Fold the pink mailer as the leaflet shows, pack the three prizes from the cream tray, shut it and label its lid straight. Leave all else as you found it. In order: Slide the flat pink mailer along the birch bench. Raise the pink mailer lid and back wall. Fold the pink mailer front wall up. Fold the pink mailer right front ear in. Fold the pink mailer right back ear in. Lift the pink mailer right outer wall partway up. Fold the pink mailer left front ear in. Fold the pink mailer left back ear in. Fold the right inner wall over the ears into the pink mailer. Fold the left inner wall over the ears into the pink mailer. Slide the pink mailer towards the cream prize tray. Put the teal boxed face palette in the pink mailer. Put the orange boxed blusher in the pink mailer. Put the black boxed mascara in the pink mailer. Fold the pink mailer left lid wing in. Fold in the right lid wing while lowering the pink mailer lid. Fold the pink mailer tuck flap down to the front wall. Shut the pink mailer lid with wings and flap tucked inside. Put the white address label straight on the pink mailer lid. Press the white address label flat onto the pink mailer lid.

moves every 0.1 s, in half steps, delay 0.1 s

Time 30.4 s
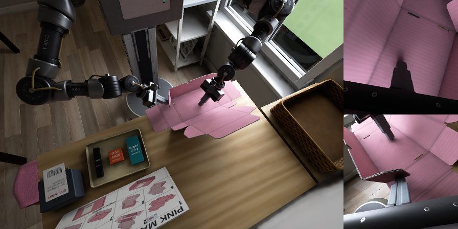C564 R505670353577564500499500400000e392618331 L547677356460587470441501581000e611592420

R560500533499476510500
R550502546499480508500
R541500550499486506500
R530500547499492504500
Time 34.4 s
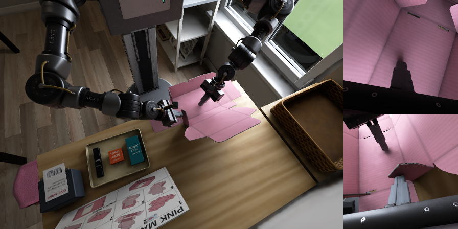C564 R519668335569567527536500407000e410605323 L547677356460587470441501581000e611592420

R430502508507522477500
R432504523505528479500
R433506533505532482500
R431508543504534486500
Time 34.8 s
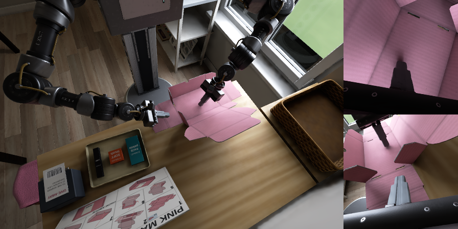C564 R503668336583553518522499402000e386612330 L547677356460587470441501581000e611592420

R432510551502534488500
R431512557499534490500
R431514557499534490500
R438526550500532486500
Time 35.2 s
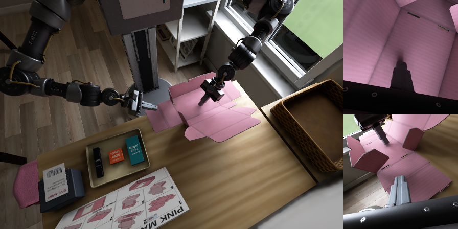C564 R489669346589545498497500400000e366619343 L547677356460587470441501581000e611592420

R450544535499526480500
R463564519496518473500e482554566
R477578505493512467500
R488564498494506473500
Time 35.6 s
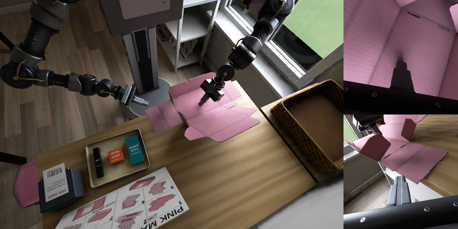C564 R477677354592533480479501402000e357628359 L547677356460587470441501581000e611592419

R496532497
R500508498
hold
hold
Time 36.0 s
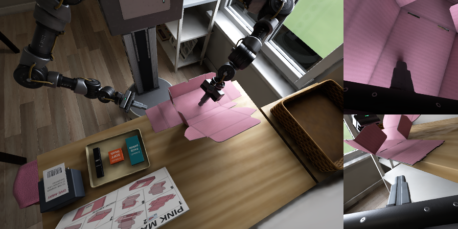C564 R476686354595521477476501403000e358635364 L547677356460587470441501581000e611592420

hold
hold
R503500496
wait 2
R503500496
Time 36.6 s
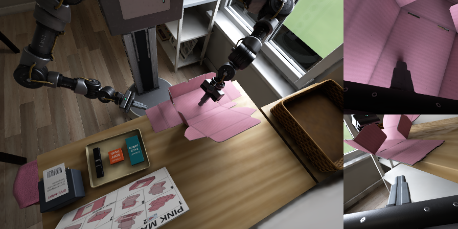C564 R476686353595521477476501403000e359635364 L547677356460587470441501581000e611592420

R511496477500500502500
R518486460499500504500
R515468468500500512500
R508450487503500519500
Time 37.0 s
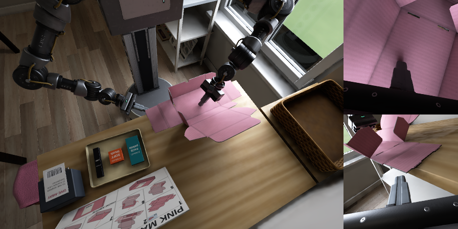C564 R478684348594523477476500403000e360634362 L547677356460587470441501581000e611592420

R508436501505500521500
R515428506507498523500
R527422510507494523500
R538420514505492521500
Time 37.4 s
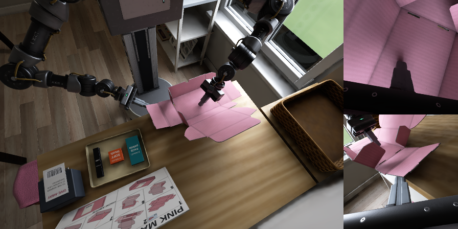C564 R480670349590539479477500403000e358626355 L547677356460587470441501581000e611592420

R552424520503488519500e555458427
R564432519504484517500
R577446511502482514500
R587460502502480514500
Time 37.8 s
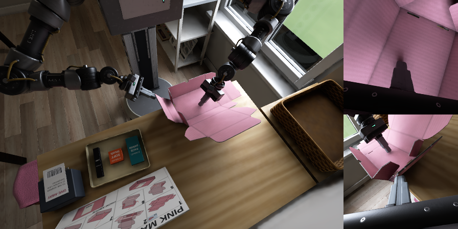C564 R491655353585551488486499401000e368617341 L547677356460587470441501581000e611592420

R591472497502480512500
R593480497502482512500
R589490503501482510500
R580496505501484510500e601468470
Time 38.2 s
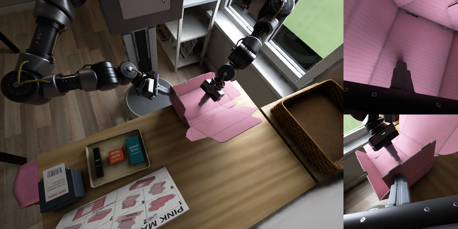C564 R509649353582558500500499400000e392607326 L547677356460587470441501581000e611592420

R572492506501484510500e594462475
R562478505499486510500e586452480
R548466505499490510500
R537456507499492510500
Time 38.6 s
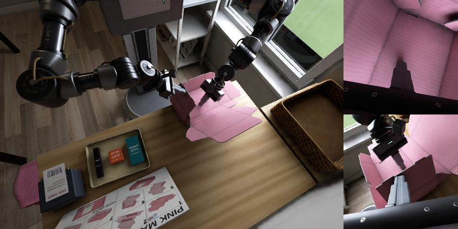C564 R523646354577563508511499401000e412599321 L547677356460587470441501581000e611592420

R533452509498492512500
R531456507498494512500 L497512506
R528478504498494514500 L499494506502500500500
R524502501498492516500 L506476511500500502500
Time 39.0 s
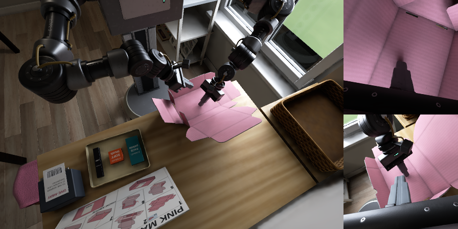C564 R530637356571570511516499401000e425587319 L547677356460587470441501581000e611592420

R520518503497492518500 L531468525493494509500
R520530503497492518500 L558476545488490514500
R524562503495492520500 L575488557485488518500
R524590501495492521500 L579492558483488520500
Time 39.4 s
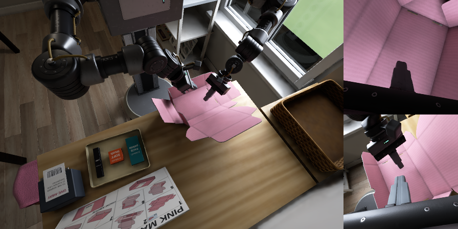C564 R535641356561578514522500402000e436582321 L555672362456582464437501578000e618591431

R523606497495492521500 L577496556483488520500
R523608497495494520500 L577494556481488519500
R526606502496496514500 L577494556481488519500
R527598506497498510500 L574494559483486518500e505490604
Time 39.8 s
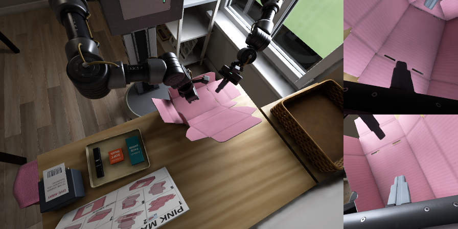C564 R540663356548587514527500404000e449589326 L571671374449570450430501572000e624592459

R519570507497498504500 L559498567486482516500
R508542503 L536504576488478514500
R500526500 L500510583493474507500
R498520500 L472512585496472501500
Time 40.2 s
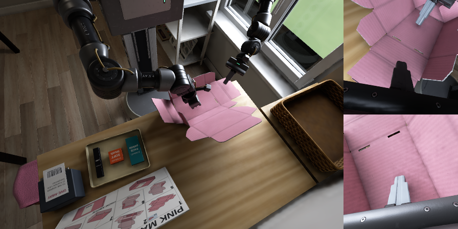C564 R544677357545588513528500404000e455598330 L582671389450559436421500561000e624590480

R498514500 L459514585498470500500
L463516577500472502500
L477512549500482502500
L494504515500492500500
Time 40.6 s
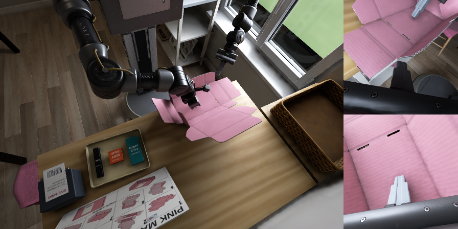C564 R543677357546588513528499404000e455599331 L574674406464558427410500544000e621589495

hold
hold
L500502498
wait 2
L501502496
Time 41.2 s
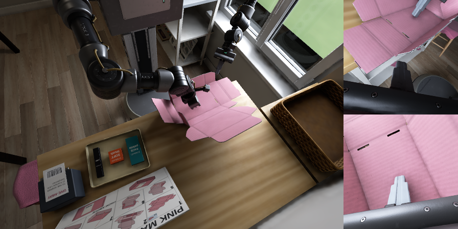C564 R543677357546588513528499404000e455599331 L574674407465558426410500543000e621589496

hold
L500502498
hold
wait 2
L475512490
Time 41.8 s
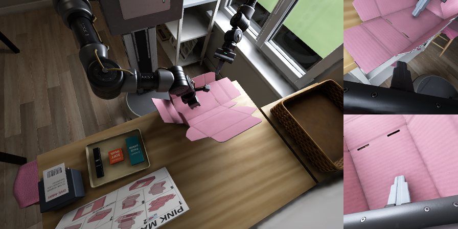C564 R543677357546588513528499404000e455599331 L574674407465558426410500543000e621589496

L454518481500498502500
L460508468502502500500
L484488455504506499500
L502476446505512497500
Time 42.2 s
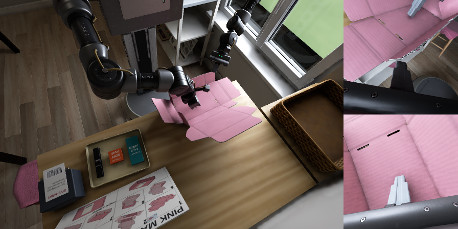C564 R543677357546588513528499404000e455599331 L567676402465558427410500544000e622594491

L507470440507518497500e512484457
L503472438508520497500e512484443
L497478435509522495500
L481484439509524493500
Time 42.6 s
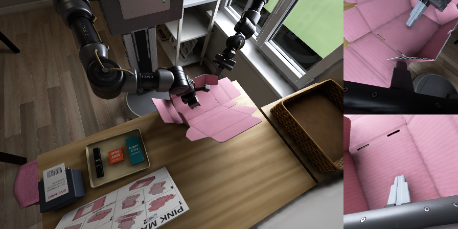C564 R543677357546588513528499404000e455599331 L567670390457562435416500554000e624592482

L463492448509524493500
L445498462507524493500
L435502472507522493500
L434502484507518495500
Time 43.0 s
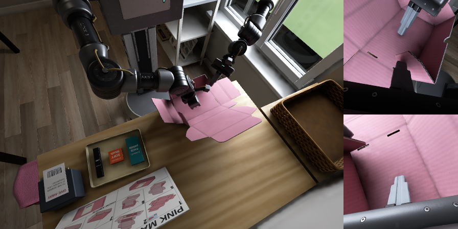C564 R543677357546588513528500404000e455599331 L559669380450568447427500568000e625592466

L440504495505512497500
L449508507
L466512511
L523504505497494504500
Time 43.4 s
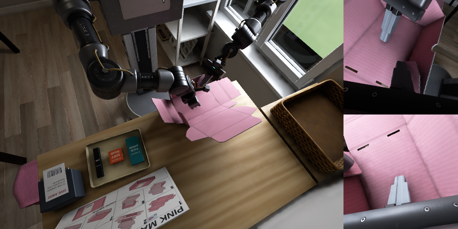C564 R543677357546588513528500404000e455599331 L547670380448571452432500573000e623595455

L579494499495486505500e512476558
L607492511493478507500
L603496525491478509500
L593502515491498509500
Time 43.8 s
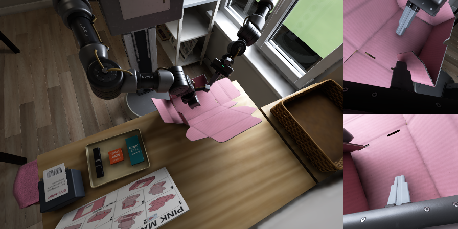C564 R543677357546588513528500404000e455599331 L562669382451567444424500565000e625593465

L581506496493520509500
L574508480493534507500
L568508475495538507500
L567510467495538507500
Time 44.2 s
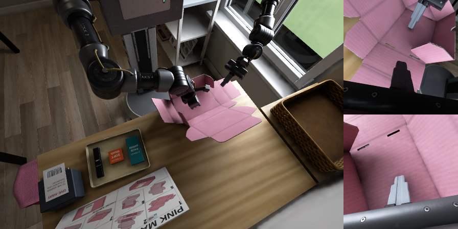C564 R543677357546588513528500404000e455599331 L578670382440561448435500576000e625591471

L570510451495534507500
L565512429497526506500
L555516413497516504500
L542518403498510502500
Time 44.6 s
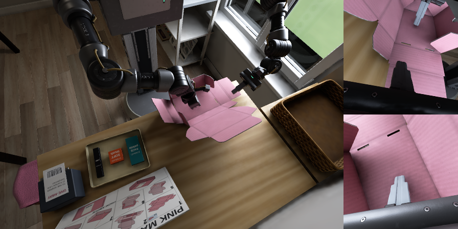C564 R543677357546588513528499404000e455599331 L592672370427556461453500588000e624593453

L525520409500506502500
L489516436
L455512473502500498500
L451498517503496494500
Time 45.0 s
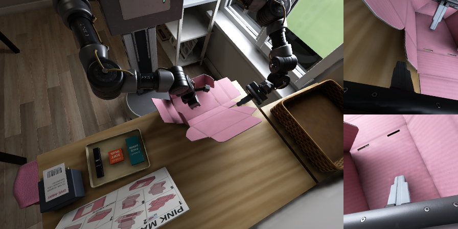C564 R543677357546588513528500404000e455599331 L594675355424554464457499590000e616597431

L460480543503492490500
L458468540506490487500
L446466525508490487500
L434470507508490487500
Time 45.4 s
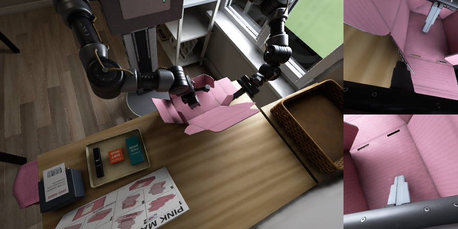C564 R543677357546588513528499404000e455599331 L584671362431561462452500587000e621593443

L430482498510490487500
L429496486510490487500e497486481
L431508476510490487500
L441514461508492489500
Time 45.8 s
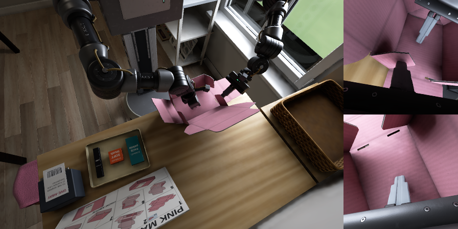C564 R543677357546588513528499404000e455599331 L570668360441570461445500583000e622589444

L455516451505494493500
L469514449
L486510460
L510488503500502502500
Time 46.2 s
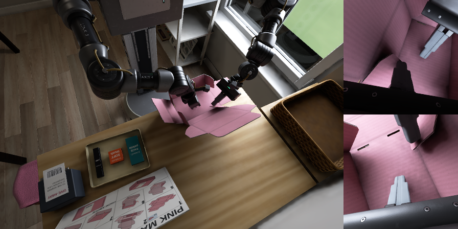C564 R543677357546588513528500404000e455599331 L561670351445574461442500581000e618591433

L527464548497502506510
L524444572490504513508
L510438574485508522513
L496444556481510532500
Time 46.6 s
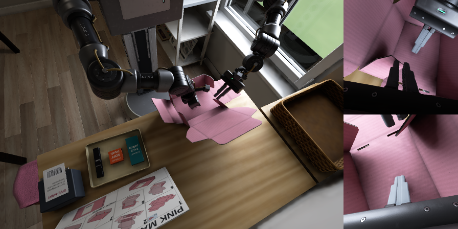C564 R543677357546588513528499404000e455599331 L564662361440569459444500583010e622588442

L491456533481508536526
L494474513486506530500
L498488500491504523526
L499496492491502521500
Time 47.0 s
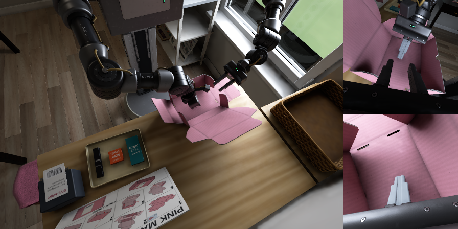C564 R543677357546588513528499404000e455599331 L563654367425549456448498586039e624590456

L499498490491502523525
L500496488490502525500
L500496486490502527525
L500498486490502527500
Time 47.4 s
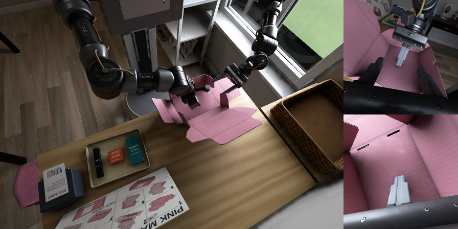C564 R543677357546588513528500404000e455599331 L563653365418533454450496587078e623595456

L500498484490502527525
L502496486490502525500
L502496486490502525500
L503498492494500515500
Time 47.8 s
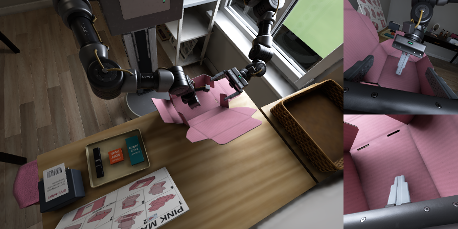C564 R543677357546588513528500404000e455599331 L563652363412514454453493588110e621603454

L501502496
hold
hold
hold
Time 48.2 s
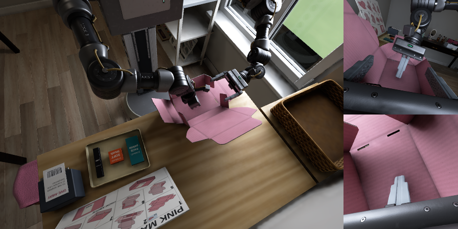C564 R543677357546588513528500404000e455599331 L563652362412509454453493588110e620607453

L500516502502500502500
L497528504506498503500
L493528509506498503500
L491516517
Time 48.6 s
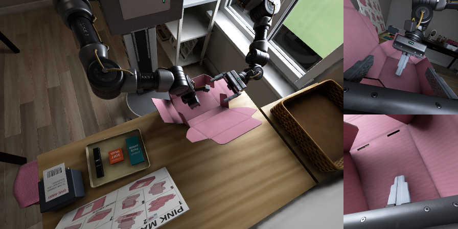C564 R543677357546588513528500404000e455599331 L563655363412509453453490587110e619608453

L489510523504500503500
L488510527
L486512528
L486512528
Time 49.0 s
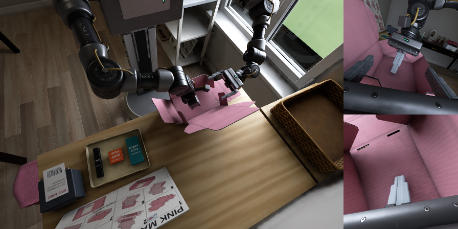C564 R543677357546588513528499404000e455599331 L560656367412508453452490587110e619609456

L489514523502502500500
L492514515498502498500
L497516506494502497500
L498518502493502495495
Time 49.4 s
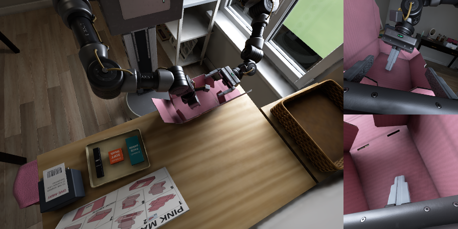C564 R543677357546588513528499404000e455599331 L558657372412509453453493588110e620609460

L495516495
L490516488500500500489
L488518484
L488518484500500500494
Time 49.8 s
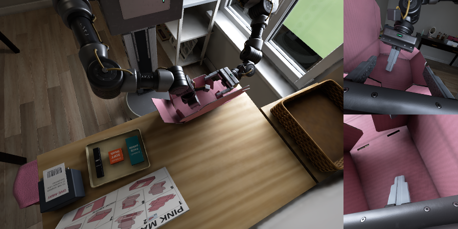C564 R543677357546588513528499404000e455599331 L556658371412508453453497588098e619609459

L488520486500500498500
R498510500 L488518486500500498495
R498488498 L490518486
R494460497 L492516487
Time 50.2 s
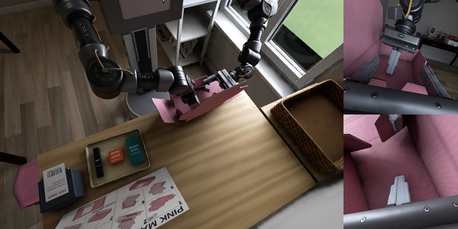C564 R543677357546588513528499404000e455599331 L553659368412508454454498589086e618611456

R481426491503500494500e468452473 L495516491500498500500
R462412484503502490500
R447412474504502486500 L500512498502500500500
R438416471504504484500
